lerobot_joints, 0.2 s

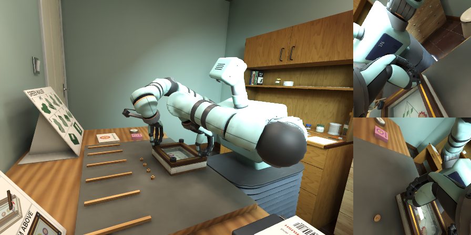R joints 137 27 -108 65 -102 148 -43, 531 -40 896, 0 0 -100, -78 -63 0, 14, tips 13 26 104, 20 52 105, 5 53 106. L joints 106 58 -62 110 -88 127 46, 405 116 896, 0 0 -100, 99 12 0, 15, tips 13 -26 104, 20 -53 105, 5 -53 105. Torso joints 85. Base. Camera 749 594 1131, -43 -88 -19, -90 43 5
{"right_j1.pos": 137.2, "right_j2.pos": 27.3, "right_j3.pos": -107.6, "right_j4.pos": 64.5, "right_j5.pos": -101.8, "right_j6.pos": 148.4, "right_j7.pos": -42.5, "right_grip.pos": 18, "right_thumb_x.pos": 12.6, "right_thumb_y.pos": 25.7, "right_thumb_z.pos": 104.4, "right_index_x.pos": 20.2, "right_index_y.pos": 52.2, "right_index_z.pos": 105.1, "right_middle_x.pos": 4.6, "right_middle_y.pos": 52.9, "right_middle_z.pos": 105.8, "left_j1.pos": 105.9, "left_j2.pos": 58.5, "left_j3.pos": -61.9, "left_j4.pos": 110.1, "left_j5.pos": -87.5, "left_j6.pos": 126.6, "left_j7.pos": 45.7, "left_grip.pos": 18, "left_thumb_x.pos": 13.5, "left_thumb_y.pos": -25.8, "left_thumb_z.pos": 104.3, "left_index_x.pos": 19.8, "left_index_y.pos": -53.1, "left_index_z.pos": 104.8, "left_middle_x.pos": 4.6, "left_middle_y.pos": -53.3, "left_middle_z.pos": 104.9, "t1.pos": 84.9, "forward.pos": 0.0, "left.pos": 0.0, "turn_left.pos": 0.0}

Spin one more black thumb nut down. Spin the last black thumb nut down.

{"right_j1.pos": 130.0, "right_j2.pos": 32.5, "right_j3.pos": -97.1, "right_j4.pos": 63.3, "right_j5.pos": -95.1, "right_j6.pos": 144.1, "right_j7.pos": -12.5, "right_grip.pos": 1, "right_thumb_x.pos": 14.0, "right_thumb_y.pos": 38.1, "right_thumb_z.pos": 100.5, "right_index_x.pos": 19.1, "right_index_y.pos": 46.2, "right_index_z.pos": 103.1, "right_middle_x.pos": 4.8, "right_middle_y.pos": 44.9, "right_middle_z.pos": 102.8, "left_j1.pos": 116.2, "left_j2.pos": 54.0, "left_j3.pos": -72.9, "left_j4.pos": 108.9, "left_j5.pos": -95.3, "left_j6.pos": 138.9, "left_j7.pos": 14.7, "left_grip.pos": 0, "left_thumb_x.pos": 13.6, "left_thumb_y.pos": -36.2, "left_thumb_z.pos": 101.1, "left_index_x.pos": 19.2, "left_index_y.pos": -48.6, "left_index_z.pos": 104.0, "left_middle_x.pos": 4.6, "left_middle_y.pos": -48.3, "left_middle_z.pos": 103.0, "t1.pos": 84.3, "forward.pos": 0.0, "left.pos": 0.1, "turn_left.pos": 0.0}
